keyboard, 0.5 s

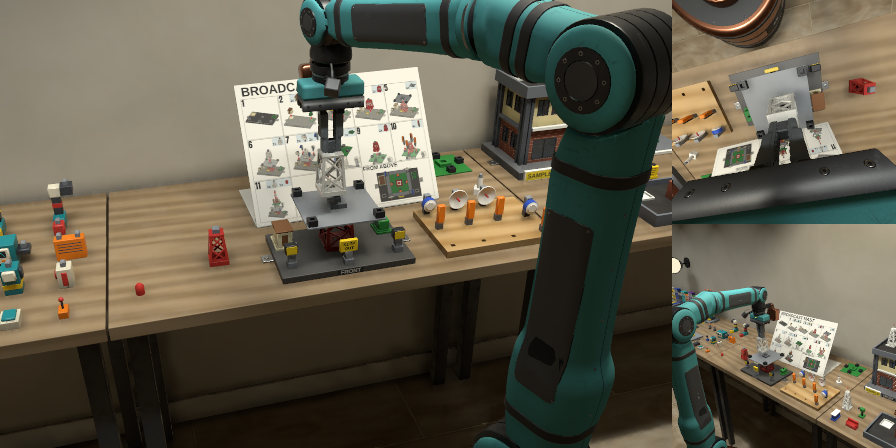R -12 478 1178, 0 100 0, -96 0 -27, 13. Camera 707, 0 48 88, 100 0 0

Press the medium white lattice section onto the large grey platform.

> d5 f6 w6 x13
